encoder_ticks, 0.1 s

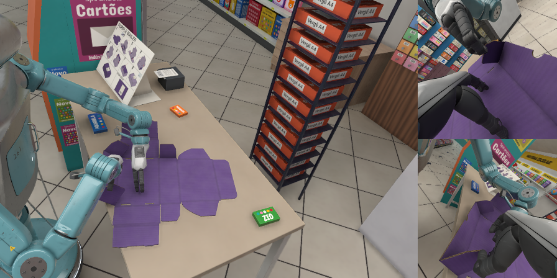R joints 51 28 -34 119 70 -87 -19, 444 -65 86, 2 9 -100, 18 98 10, 29, tips 16 16 107, 16 77 108, 6 44 74. L joints 64 18 -54 88 71 -73 -34, 519 1 15, 1 -2 -100, -7 100 -2, 95, tips 15 8 124, 21 -98 126, 3 -106 124. Torso joints 202. Base. Camera 567 -792 897, 19 74 -64, 98 -13 13
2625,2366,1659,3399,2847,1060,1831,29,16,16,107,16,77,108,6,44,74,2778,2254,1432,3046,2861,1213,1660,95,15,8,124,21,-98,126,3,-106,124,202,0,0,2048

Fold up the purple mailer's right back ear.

2665,2387,1700,3305,2897,1056,1772,29,16,17,107,16,78,108,6,44,74,2770,2252,1423,3030,2856,1216,1648,80,15,-5,127,21,-92,127,4,-100,126,201,0,0,2048
